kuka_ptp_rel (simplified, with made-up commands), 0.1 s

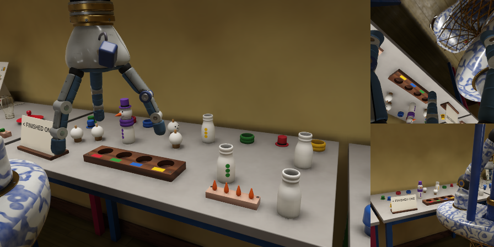R joints 9 -30 -67 125 -30 70 -153, 28 -295 252, 0 0 -100, 0 100 0, 142, tips 0 -82 147, 71 41 147, -71 41 147. Torso joints 473. Base. Camera -381 -463 392, 94 11 -31, 10 -99 -4

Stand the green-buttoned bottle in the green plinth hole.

PTP_REL {A1 -0.12, A2 0.06, A3 -0.02, A4 -0.38, A5 0.12, A6 0.28, A7 -0.11}
